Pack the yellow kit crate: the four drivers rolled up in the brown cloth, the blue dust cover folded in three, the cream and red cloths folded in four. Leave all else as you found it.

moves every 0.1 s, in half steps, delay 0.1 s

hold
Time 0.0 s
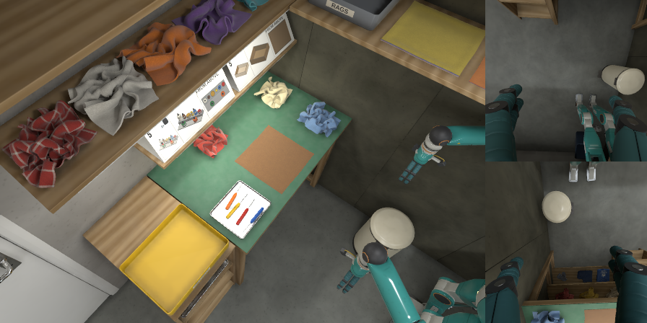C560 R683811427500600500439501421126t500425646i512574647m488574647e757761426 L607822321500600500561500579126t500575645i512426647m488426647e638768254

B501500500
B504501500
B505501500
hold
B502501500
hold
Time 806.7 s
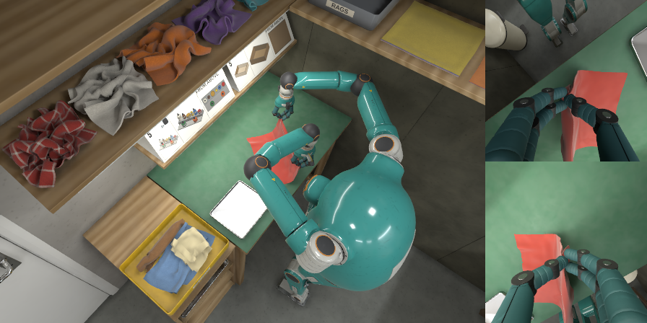C560 R553822501500600500596501529000t500494643i512505645m488506645e627762496 L570829440500600500403500477000t500505645i512493645m488495647e518752389

hold
R500500500
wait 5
R500492500501500498500 L503492500
R503482500 L503482500501502498500
R504470498502500497500 L504470501501504496500
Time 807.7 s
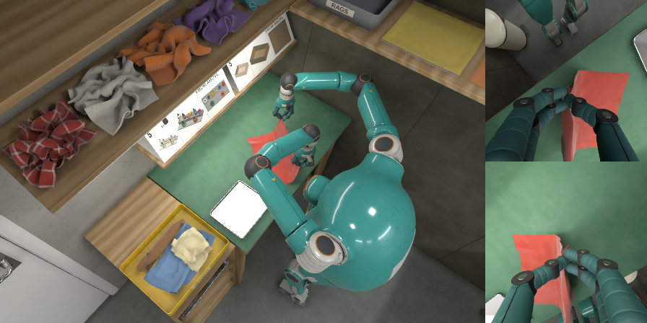C560 R553823501500600500596500529000t500494643i512505645m488506645e627763496 L570829440500600500403500477000t500505645i512493645m488495647e518752390

R506464499 L507464500501504496500
R503460500501500496500 L508460499501504496500
R504460501501498496500 L508460499501506496500
R503460500501498496500 L506460499501506496500
R504460501502500494500i500491496 L506460499501504496500
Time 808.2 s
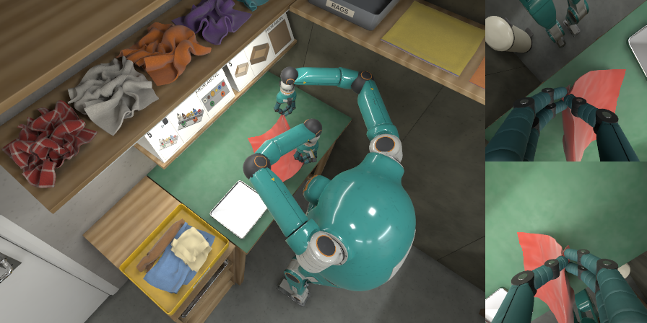C560 R554813501503600501595497530000t500494643i512505645m488506645e627758496 L572819440504600501402504482000t500505645i512493645m488495647e517748388

R504460501502500494500 L507460500501502496500
R504460498502500494500 L507460500501502496500
R504460498502500494500 L506460502502500494500
R503460500502500494500 L506460502502500494500
R503460500502500494500e489470495 L507462500502500494500
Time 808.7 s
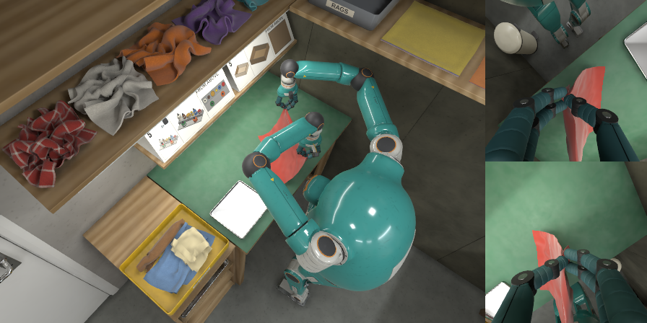C560 R556802501508600503595491530000t500494643i512505645m488506645e624753495 L574808440508600502402509484000t500505645i512493645m488495647e516743387

R503460500503500492500e490460493 L506462499502500494500
R503460500502500494500e490458493 L503460500502500494500
R503460500502500494500e491462491 L503460500502500494500
R503458500501500496500e493462490 L503458500501500496500
R503460500501500496500e494462488 L503460500501500496500
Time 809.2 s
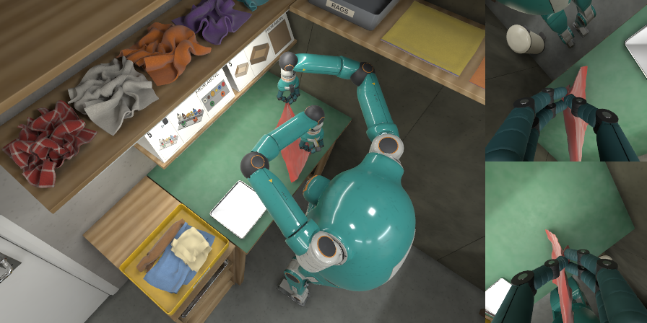C560 R556791501514599505594485529000t500494643i512505645m488506645e622744493 L575797440514599504402514484000t500505645i512493645m488495647e515739385

R503470500501500496500e493472493 L503470500501500496500
R500476500e495480494 L500478500
R499490502501500498500e497490498 L500490500
hold
hold
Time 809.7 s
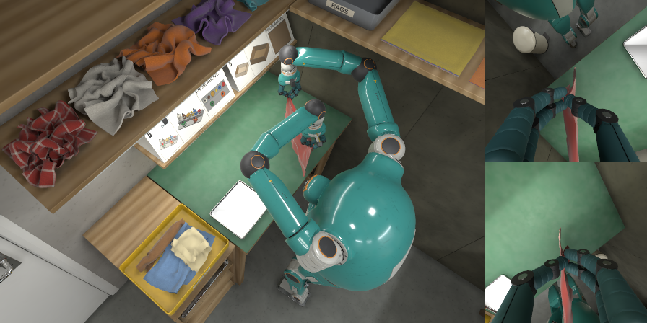C560 R557783501516598506594483529000t500494643i512505645m488506645e621737491 L576789440516599505403517484000t500505645i512493645m488495647e515736384

R500496500
hold
hold
hold
hold
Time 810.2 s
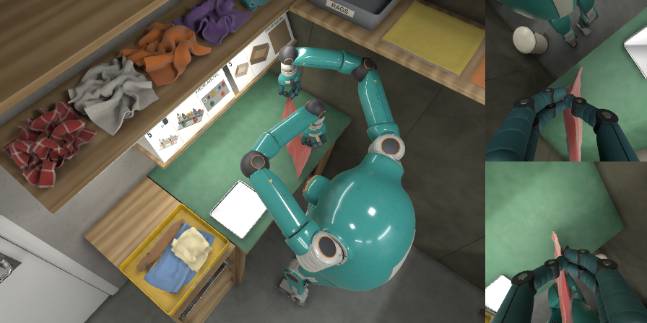C560 R557783501517598506594482529000t500494643i512505645m488506645e620737491 L576790440516599505403517484000t500505645i512493645m488495647e515736384

hold
hold
hold
hold
hold
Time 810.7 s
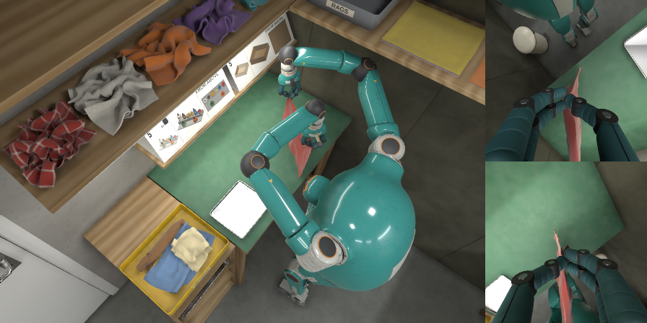C560 R557784501517598506594482529000t500494643i512505645m488506645e620737491 L576790440516599505403517484000t500505645i512493645m488495647e515736384

hold
hold
hold
hold
hold
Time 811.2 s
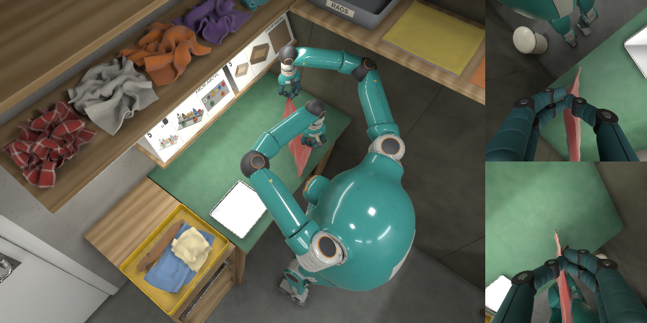C560 R557784501517598506594482529000t500494643i512505645m488506645e620737491 L576790440516599505403517484000t500505645i512493645m488495647e515736384

hold
hold
hold
hold
hold
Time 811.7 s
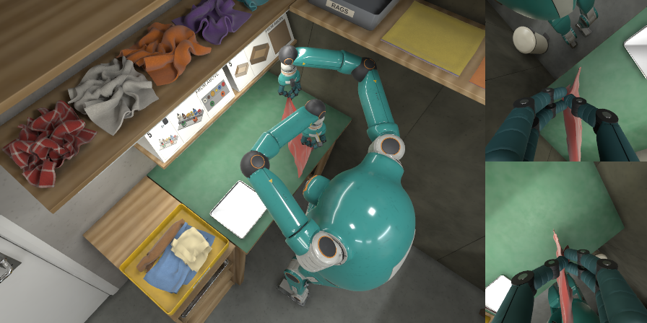C560 R557784501517598506594482529000t500494643i512505645m488506645e620737491 L576790440516599505403517484000t500505645i512493645m488495647e515736384

hold
hold
hold
hold
hold
hold
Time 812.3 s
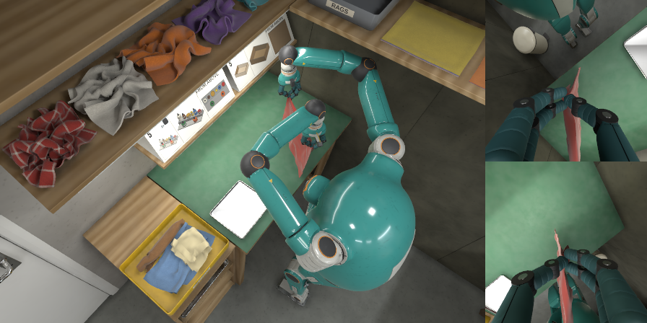C560 R557784501517598506594482529000t500494643i512505645m488506645e620737491 L576790440516599505403517484000t500505645i512493645m488495647e515736384

hold
hold
hold
R498506499 L498506499501500498500
R497514500 L497514498
R493524500 L492522497
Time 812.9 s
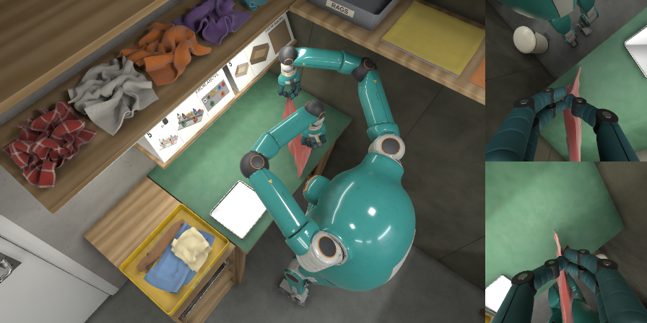C560 R557784501517598506594482529000t500494643i512505645m488506645e620737491 L576791440517598505403517484000t500505645i512493645m488495647e514737384

R488528496 L488524496
R482524494499500502500 L482524494
R476518492498500503500 L476520492499500502500
R471512492499500504500 L473514490499500504500
R470510491499500504500 L470510491499500504500
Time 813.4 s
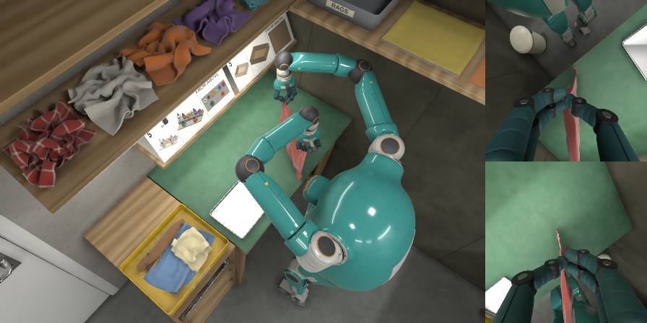C560 R552790499515599504594484529000t500494643i512505645m488506645e617740492 L571796439516599505403517484000t500505645i512493645m488495647e511740382

R470508491499500504500 L470508491499500504500
R470510491498500506500 L470510491498500503500
R470510491498500506500 L470510491496500505500
R471512492498500506500 L471512492498500506500
R473512490497500508500 L473512490498500506500
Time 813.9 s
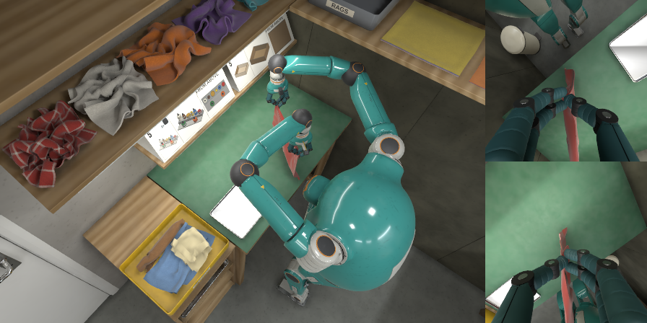C560 R544793497511599503595489530000t500494643i512505645m488506645e612742491 L563799436512599503402512484000t500505645i512493645m488495647e507740378

R473512490497500508500 L473514490498500506500
R473514490499500509500 L471514492
R473516493500500507500 L471516492499500504500
R473516493498500506500 L473516490499500504500
R473516493497500508500 L474516491498500503500
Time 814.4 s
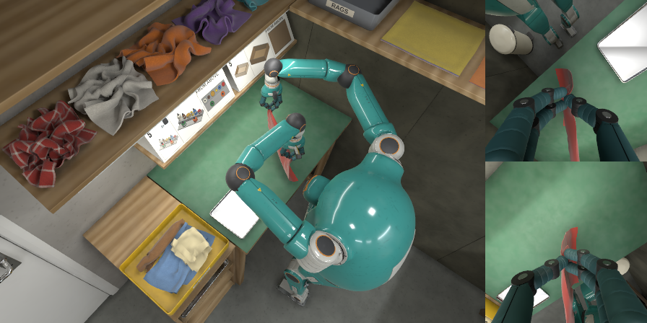C560 R536797494504600502595496530000t500494643i512505645m488506645e608744490 L555803433507600503402507484000t500505645i512493645m488495647e503741375

R474518491497500508500 L474518491498500503500
R476520492498500506500 L473518493499500504500
R476520492498500506500 L476520492499500504500
R474518491500500507500 L476520492
R476518492498500506500 L476520492498500503500
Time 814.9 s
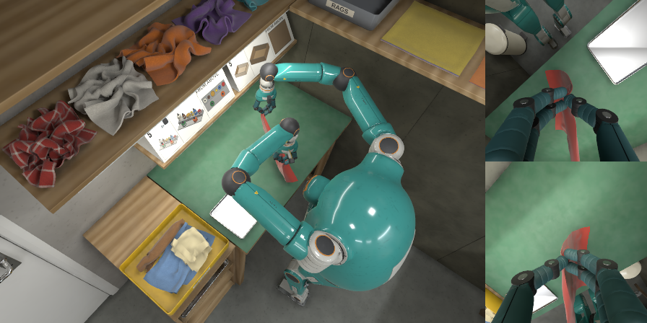C560 R529802492498600499595502530000t500494643i512505645m488506645e605748489 L548808431504600501401504484000t500505645i512493645m488495647e500743372

R476520492498500506500 L476520492
R476522492498500506500 L476522492
R477522494498500506500 L476522492500500503500
R477522494498500506500 L476522492
R477522494498500506500 L477522494
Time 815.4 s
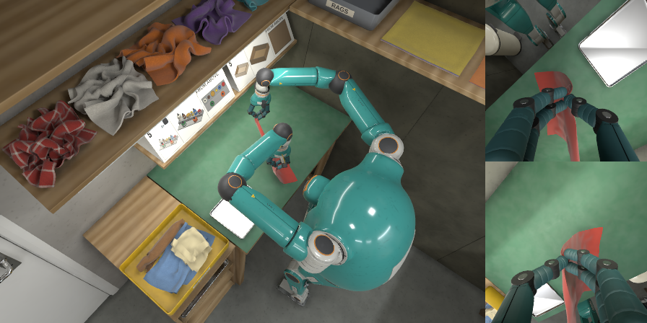C560 R522808490492600498595508530000t500494643i512505645m488506645e601751488 L541814429501600501401502484000t500505645i512493645m488495647e497746369

R477524494498500506500 L479524492499498502500
R477524494498500506500 L479524492
R480524493499500504500 L479524495
R480524493499500504500 L479524495
R480526493499500504500 L480524493
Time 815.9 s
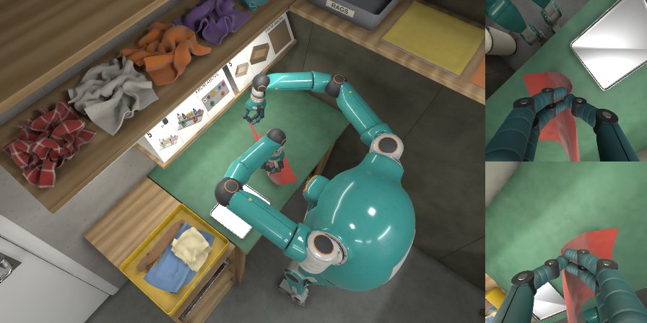C560 R516814488488599496595513530000t500494643i512505645m488506645e598755487 L535821427501600500401501483000t500505645i512493645m488495647e495750366

R480526493499500504500 L480526493
R482526494499500504500 L482526494
R484526496499500504500 L482526494
R488522496 L486520495
R492516497499500502500 L492516497
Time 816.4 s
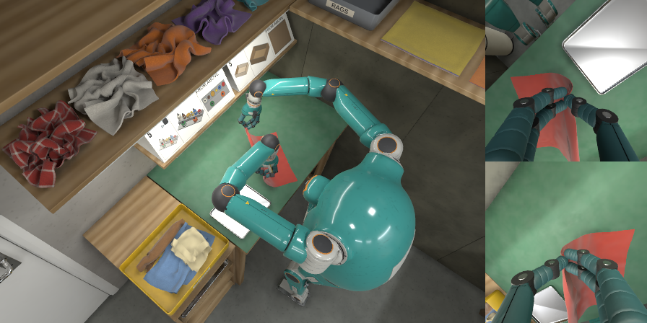C560 R511822487484599495594517530000t500494643i512505645m488506645e595760486 L530828426501600500401501483000t500505645i512493645m488495647e492754363

R496508499 L496508499
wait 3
R500500500
R500504500 L500502500
R500508500501502498500 L499506502
R502516501 L499514502500502500500
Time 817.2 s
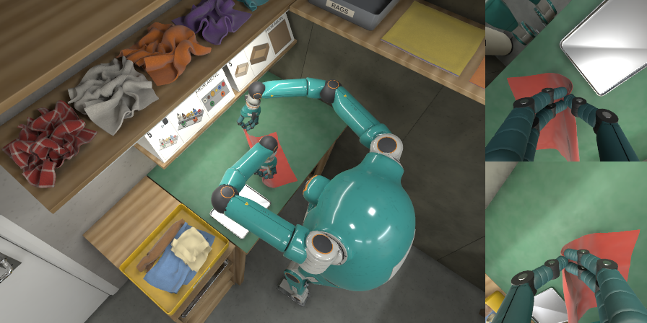C560 R510823486484599495594517530000t500494643i512505645m488506645e594761485 L529829425501600500401501483000t500505645i512493645m488495647e492755363

R502522504501500496500 L500518503
R507524507503500492500 L505520504
R513522507503500490500 L511518505501498498500
R518518506503500490500 L515514506501496496500
R523516506504500491500 L518512506502496494500
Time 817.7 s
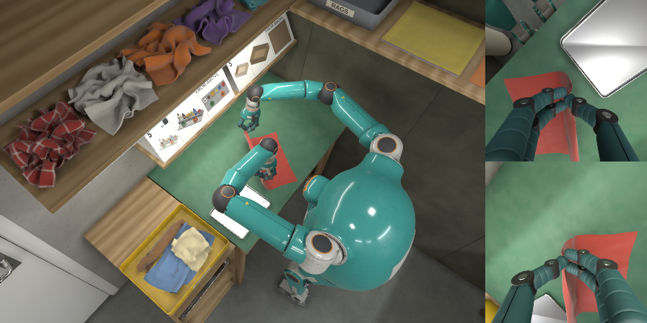C560 R512829488489599497595511529000t500494643i512505645m488506645e592763484 L530834426501600500401501484000t500505645i512493645m488495647e492758364

R523514506503500492500 L518510506
R523514506501500491500 L519510504502498497500
R523514506501500491500 L519512504501496496500
R523516506503500492500 L518512506502496494500
R520516507503500492500 L518512506502498494500
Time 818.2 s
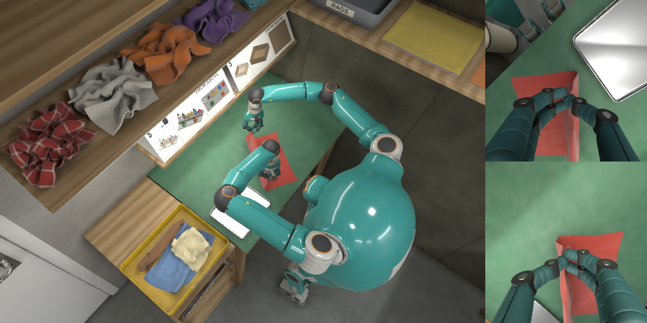C560 R518833489497600499596503529000t500494643i512505645m488506645e593764485 L535837428505600502402505480000t500505645i512493645m488495647e493761366

R520516507503500492500 L518512506501498496500
R521516508503500492500 L518512506501498496500
R523516506502500494500 L518512506502498494500
R521516505502500494500 L518514506502498494500
R520518507501498491500 L516514504501498496500
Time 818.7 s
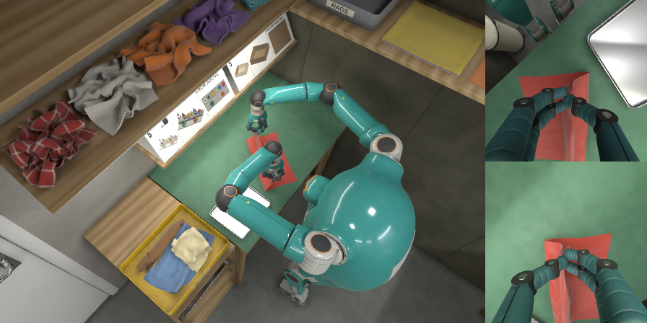C560 R524837491504600502596496529000t500494643i512505645m488506645e595765486 L540840429510599503403511479000t500505645i512493645m488495647e494764367

R520518507501498491500 L515512506502498497500
R520518507502498494500 L515512506502498497500
R520518507502498494500 L518512506501498496500
R521518505502498494500 L516514504501498496500
R519518504502496494500 L516514504501498496500
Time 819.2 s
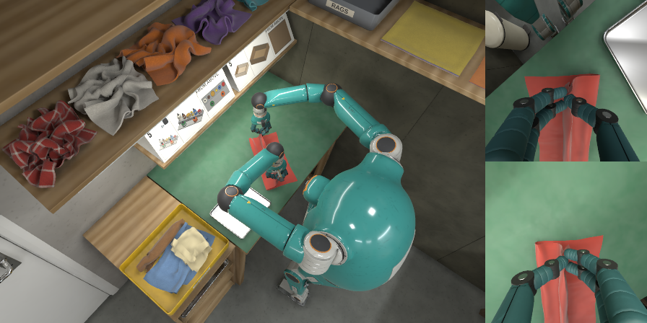C560 R530842493511599503595489531000t500494643i512505645m488506645e596767486 L545844431514599504404515477000t500505645i512493645m488495647e496768369

R518520506503496492500 L516514504
R515518506500496493500 L514512505501500498500
R512514504 L510510503
R506508502501498498500 L506506502
hold
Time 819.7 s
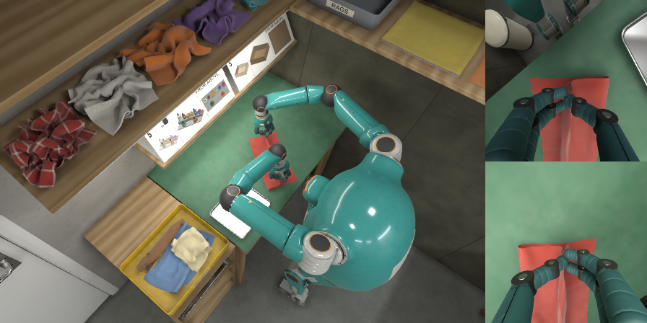C560 R535847494516599504593484533000t500494643i512505645m488506645e597769487 L549847432516599505404517476000t500505645i512493645m488495647e497771370

R500500500
R500500500
hold
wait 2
R502500501500500497500 L503500500500500497500
R504500501501500496500 L506500502502500494500
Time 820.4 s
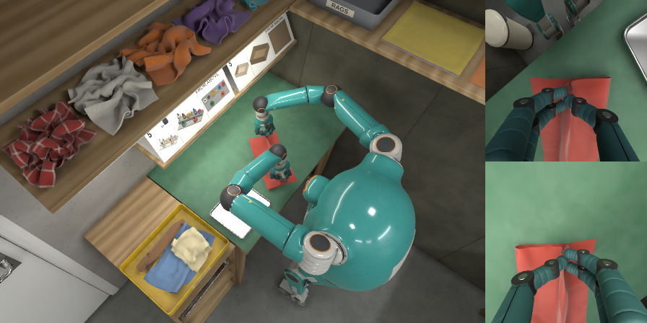C560 R535847495516598505593483534000t500494643i512505645m488506645e597769486 L549847432516599505404517476000t500505645i512493645m488495647e498771371

R508500503503500490500 L508500503503500490500
R509500504505500486500 L508500503504500488500
R506504502503500490500 L505504504503500490500
R500510500 L502510501
R500514500 L500514500
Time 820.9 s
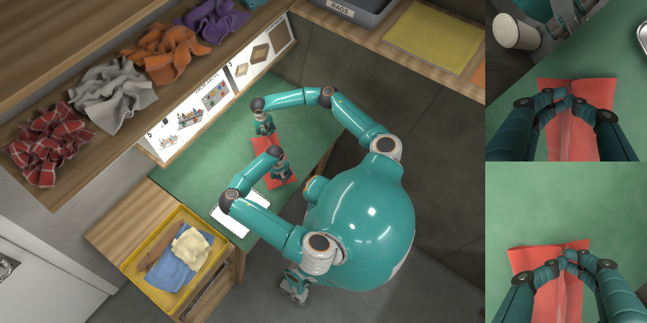C560 R537848495525597507591474533000t500494643i512505645m488506645e593769485 L551848433525597507406526477000t500505645i512493645m488495647e497774369

R498514499 L498514499
R494510498499500504500 L494512498500498503500
R491508499498500506500 L492510497499498504500
R491508499498500506500 L491508496498500506500
R491508496499500504500 L490508497498500506500
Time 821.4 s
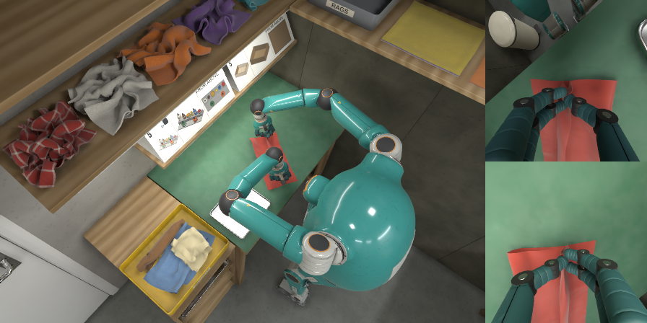C560 R535851495522597506591477534000t500494643i512505645m488506645e593771484 L550851432523597507406524476000t500505645i512493645m488495647e497775368

R491506496499500504500 L490508497498500506500
R490506497498500506500 L490508497498500506500
R490506497497500508500 L490508497497500508500
R490504497499500509500 L490506497497500508500
R491504499497500508500 L492502497498500506500
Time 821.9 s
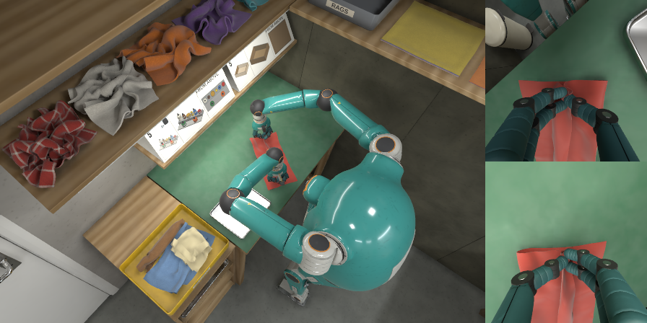C560 R532853494517599505592483534000t500494643i512505645m488506645e593772484 L547853432517599505405517476000t500505645i512493645m488495647e497775369

R494502498498500506500 L495502496499500504500
R496502499i500491496 L497502498
L498500499499500502500
hold
Rt500512494
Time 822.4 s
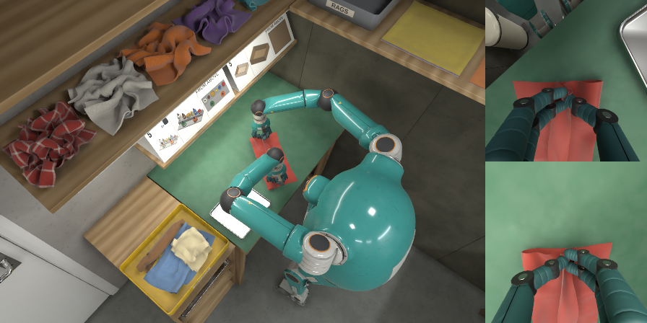C560 R531853494513599504593486534000t500494643i512505645m488506645e594773484 L546853431513599504404514475000t500505645i512493645m488495647e498774370

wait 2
R502498501501500498500 L502502501501502498500
R504498501501500496500 L504500501501502496500
R506500502502500494500 L508500503502500494500
R508500503503500492500 L509500504503500492500
R508500506503500490500 L509500504503500492500
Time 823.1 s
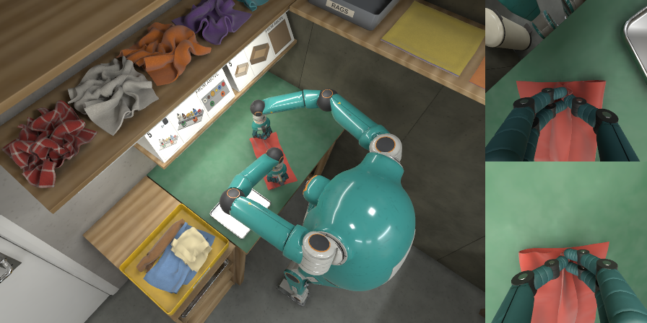C560 R532853494516599505592483534000t500494643i512505645m488506645e593773484 L547854432517598505404518476000t500505645i512493645m488495647e497775369

R508500506503498490500 L509500504503500492500
R509500504503498492500 L510500503503500492500
R510500503504500495500 L510500503502500494500
R511500505 L512500504
R511502505 L512502504
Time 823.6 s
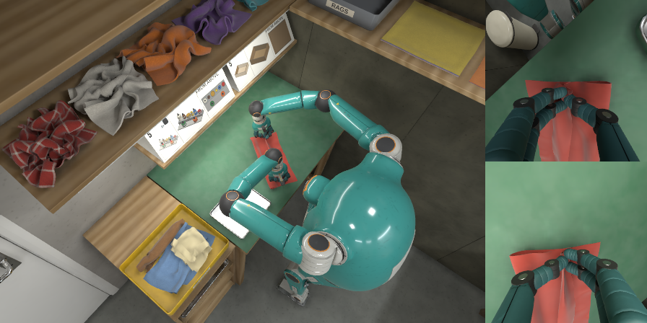C560 R535853495523597508591476534000t500494643i512505645m488506645e591773483 L550853433523597507406524477000t500505645i512493645m488495647e497777368

R511502505 L510502503
R511502505 L510502503
R508500503 L508500503
R506500502 L506500502
hold
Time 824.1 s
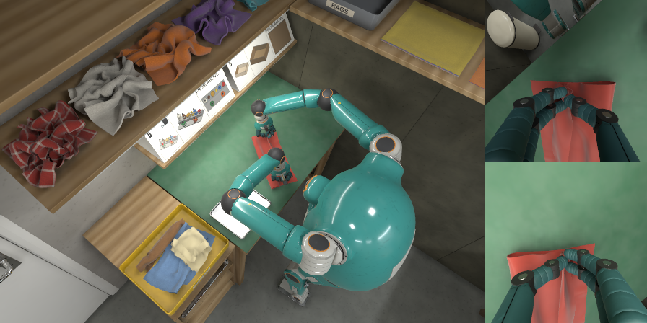C560 R537853496523597508591476534000t500494643i512505645m488506645e594772484 L552854434523597507406524477000t500505645i512493645m488495647e498777370

hold
hold
R500500500499500502500 L502500501
R502500501498500503500 L502500501498500503500t500484492
R502500501498500506500t500507496i500494497m500494497 L502500501498498506500t500489494i500506497m500510495
R499500502496500509500t500498500i500502500m500502500 L502498501497498508500t500499498i500501500m500501498
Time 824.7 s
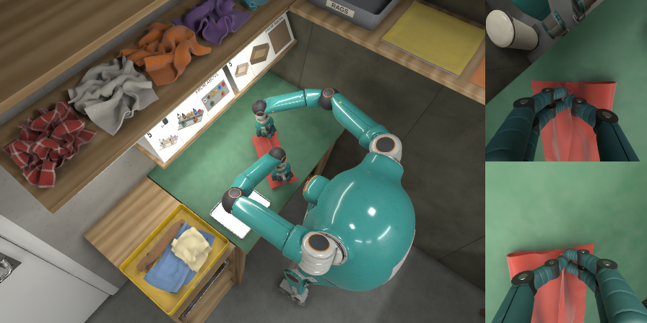C560 R538853496522597507591477534000t500494643i512505645m488506645e595772485 L553854434521598506405522476000t500505645i512493645m488495647e499777371

R497500500496502509500t500492502i500507501m500507501 L502498501497500510500t500508500i500494501m500493499
R498500499497502510500t500491503i500509502m500508502 L500498500497498510500t500507501i500496502m500494500
R497500498497502510500t500490502i500510501m500509501 L497498500497498510500t500512501i500491501m500489500
R494498498496502512500t500494501i500506501 L497500500495498511500t500506501i500495501m500494501
R494498498496504512500t500496500i500504500m500504500 L499500502495496511500t500506500i500494500m500494500
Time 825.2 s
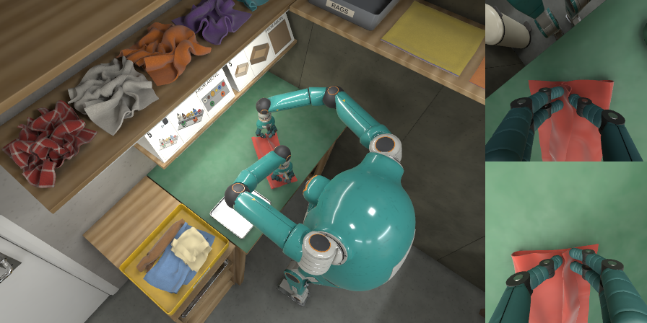C560 R537853496512599503593487533013t500485646i512514646m488514647e600772488 L553853434512599504404513474010t500515645i512487646m488487646e501774374

R497500498497506510500t500497500i500503500m500503500e515494506 L499500502496494512500t500503500i500496500m500496500
R497502498497504508500 L500502500497496510500
R498500499497504508500 L500502500498496506500
hold
L500500500
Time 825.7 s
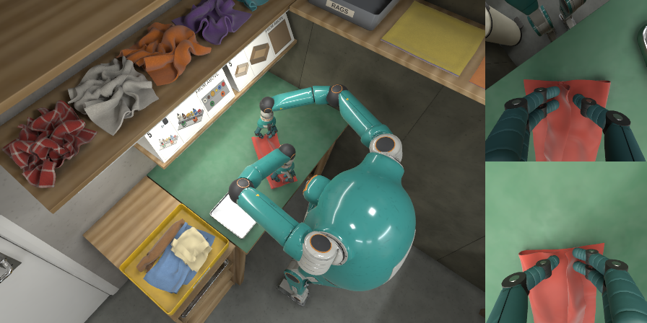C560 R536853495504600500595496530020t500481646i512518646m488518647e604771489 L552854434504600501405504470019t500519645i512483647m488482646e505772378

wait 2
R500502500
R500504500 L500502500
R500506500 L500504500
R500508500 L500506500
R500508500 L500506500
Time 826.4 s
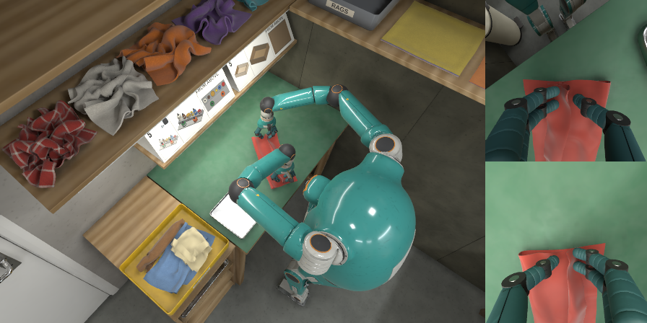C560 R536854495504600500595496530020t500481646i512518646m488518647e604772489 L552854434504600501405504470019t500519645i512482647m488482646e505773378

R500506500 L500506500
R500508500
L500506500
Rt500498500i500502501m500502500 Lt500503500i500497500m500498500
Rt500497500 L500504500
R500506500t500495500i500505501m500505500 Lt500506500i500494500m500496500
Rm500505501 Lt500506501m500497500
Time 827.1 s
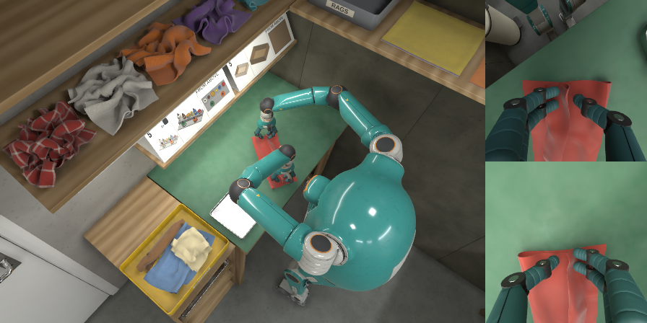C560 R536854495504600500595496530021t500481645i512518646m488518646e603772489 L552855434504600501405504470021t500519645i512482646m488481646e505773378

R500504500t500493501i500507501m500507501 L498502499t500508501i500492501m500496500
Ri500508501m500506501 Lt500508502i500493501m500496500
R500504500t500492501i500510501m500508501 L496504499t500510502i500492501m500496501
Rt500492501i500509501 L496504499t500510501m500497500
R498504499t500490501i500508501m500507501 Lt500512501i500494500m500496500
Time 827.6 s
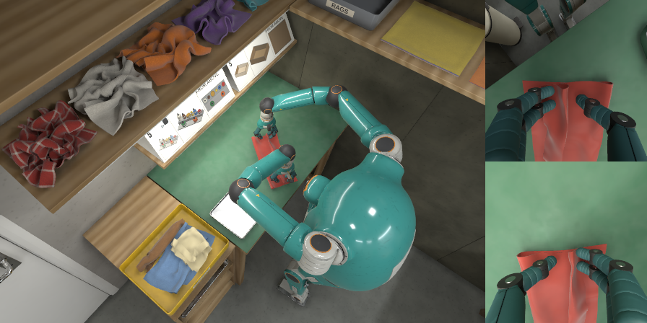C560 R536854495504600501595496530031t500477645i512524646m488524646e603772489 L552855434504600501405504470032t500524645i512473647m488476646e505773378

R497506500 Lt500511501
Rt500491500i500506500m500506500 L495504496t500511501i500495500m500496500
R498506499t500492501m500504500 Li500500499
Rt500492501i500505500m500505500 Lt500510501i500501500m500496500
Rt500496501i500502500m500501500
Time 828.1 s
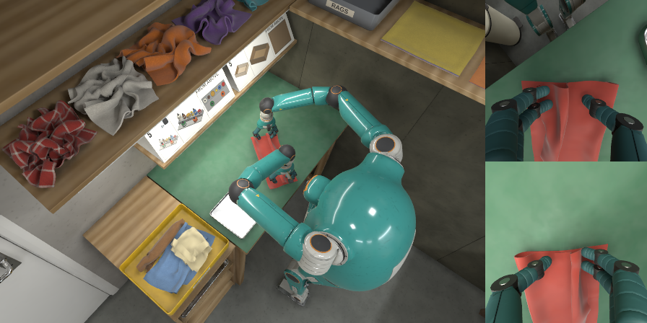C560 R535854495504600500595497530045t500469645i512531647m488531647e603772489 L552855433504600501405504470046t500533645i512467647m488472647e505773378

Rt500505499i500494499m500494499 L496506499
R498506499t500512498i500488498m500488498 Lt500498500i500502499m500504499
Rt500517496i500484497m500485497 L496504499t500490499i500507499m500509499
Ri500488498 Lt500483496i500511497m500514497
R502504501t500507498m500493499 Lt500483497i500511498m500512498
